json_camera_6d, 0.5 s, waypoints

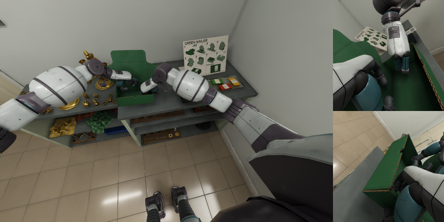R -121 -128 828, 4 24 97, -99 14 1, 14, tips 24 34 134, 26 82 135, 8 55 93. L -257 -165 789, 7 45 89, -85 49 -18, 16, tips 24 -33 133, 25 -84 135, 9 -55 93. Base. Camera 694, 0 -56 -83
{"right": {"position": [-0.121, -0.128, 0.828], "rotation": [0.132, 0.962, -0.241, -0.990, 0.138, 0.007], "gripper": 0.014, "thumb": [0.024, 0.034, 0.134], "index": [0.026, 0.082, 0.135], "middle": [0.008, 0.055, 0.093]}, "left": {"position": [-0.257, -0.165, 0.789], "rotation": [0.515, 0.749, -0.417, -0.855, 0.486, -0.182], "gripper": 0.016, "thumb": [0.024, -0.033, 0.133], "index": [0.025, -0.084, 0.135], "middle": [0.009, -0.055, 0.093]}, "base": [0.000, 0.000, 0.000]}

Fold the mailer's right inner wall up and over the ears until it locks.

{"right": {"position": [-0.118, -0.153, 0.788], "rotation": [0.009, 0.914, -0.405, -0.994, -0.036, -0.103], "gripper": 0.007, "thumb": [0.024, 0.037, 0.132], "index": [0.026, 0.082, 0.135], "middle": [0.009, 0.053, 0.093]}, "left": {"position": [-0.340, -0.154, 0.754], "rotation": [0.780, 0.513, -0.359, -0.617, 0.726, -0.303], "gripper": 0.019, "thumb": [0.023, -0.029, 0.134], "index": [0.025, -0.084, 0.135], "middle": [0.009, -0.055, 0.093]}, "base": [0.000, 0.000, 0.000]}
